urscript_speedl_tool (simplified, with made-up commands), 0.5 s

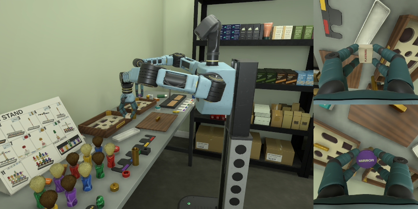R -129 377 1450, 0 100 0, 7 0 -100, 27, tips 19 -21 131, 19 23 130, -19 23 130, -19 -21 130. L -173 424 1155, 1 100 1, -98 1 19, 26, tips 19 21 131, 19 -22 131, -19 -21 131, -19 21 131. Base. Camera 553, 0 30 95, 100 1 0

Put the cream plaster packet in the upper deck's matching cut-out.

right: speedl(in_tool([0.001, -0.003, 0.001, 0.00, 0.00, 0.00]), a=5)
right: rq_move(227)
right: set_thumb([0.000, 0.000, 0.000])
right: set_index([0.000, 0.000, 0.000])
right: set_middle([0.000, 0.000, 0.000])
right: set_ring([0.000, 0.000, 0.000])
left: speedl(in_tool([-0.003, 0.000, 0.000, 0.00, 0.00, 0.00]), a=5)
left: rq_move(228)
left: set_thumb([0.000, 0.000, 0.000])
left: set_index([0.000, 0.000, 0.000])
left: set_middle([0.000, 0.000, 0.000])
left: set_ring([0.000, 0.000, 0.000])
set_base([0.187, -0.207, -0.290])
